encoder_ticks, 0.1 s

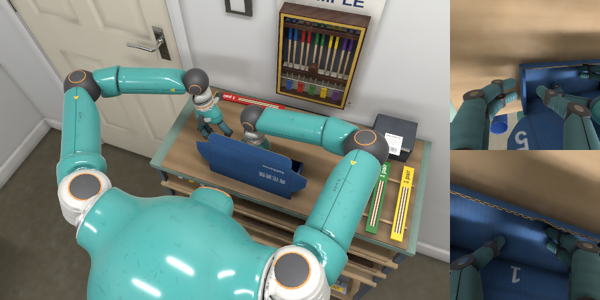R joints 98 35 -87 99 91 -77 154, 408 -13 878, -4 -2 -100, 34 -94 0, 66, tips 0 -42 146, 12 41 146, -12 41 147. L joints 90 61 -75 109 -82 75 -30, 431 121 940, -4 -18 -98, -12 -98 19, 31, tips 0 27 145, 12 -23 146, -12 -20 146. Torso joints 471. Base. Camera -128 -234 1855, 48 29 -83, 39 -92 -9
3159,2450,1057,3178,3084,1174,3799,66,0,-42,146,12,41,146,-12,41,147,3078,2742,1191,3291,1116,2901,1703,31,0,27,145,12,-23,146,-12,-20,146,471,0,0,2048

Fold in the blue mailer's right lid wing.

3148,2453,1058,3172,3088,1184,3783,67,0,-42,146,12,42,148,-12,41,147,3019,2834,1241,3352,1119,2817,1522,27,0,23,145,12,-21,146,-12,-22,146,470,0,0,2048
